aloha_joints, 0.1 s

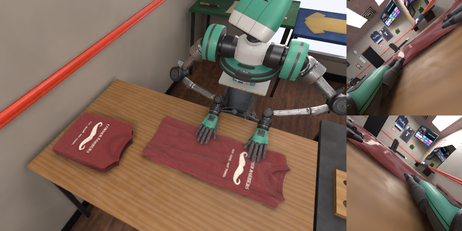R joints 18 41 -66 128 -37 -74 80, 400 -72 746, 44 0 -90, 90 0 44, 30, tips 56 104 74, 27 144 96, 4 154 101, -18 146 96, -40 122 84. L joints 24 64 -73 134 -35 -69 96, 391 167 747, 45 1 -90, -89 -1 -45, 31, tips 56 -104 74, 27 -144 96, 4 -155 101, -18 -146 96, -40 -123 85. Torso joints 211. Base. Camera 1127 102 1746, -59 -32 -74, -45 89 -3
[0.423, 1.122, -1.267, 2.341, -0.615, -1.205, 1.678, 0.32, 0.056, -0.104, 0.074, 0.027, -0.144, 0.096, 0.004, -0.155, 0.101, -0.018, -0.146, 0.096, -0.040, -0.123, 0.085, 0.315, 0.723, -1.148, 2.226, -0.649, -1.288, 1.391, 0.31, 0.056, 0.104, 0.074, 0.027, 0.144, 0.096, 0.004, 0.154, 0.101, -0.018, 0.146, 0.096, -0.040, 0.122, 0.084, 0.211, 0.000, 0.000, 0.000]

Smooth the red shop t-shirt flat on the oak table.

[0.434, 1.136, -1.256, 2.364, -0.546, -1.207, 1.642, 0.15, 0.056, -0.103, 0.075, 0.027, -0.138, 0.102, 0.005, -0.148, 0.108, -0.017, -0.141, 0.102, -0.040, -0.122, 0.085, 0.322, 0.734, -1.129, 2.261, -0.593, -1.309, 1.351, 0.30, 0.057, 0.102, 0.076, 0.027, 0.141, 0.100, 0.004, 0.151, 0.105, -0.017, 0.142, 0.101, -0.039, 0.120, 0.087, 0.210, 0.000, 0.000, 0.000]
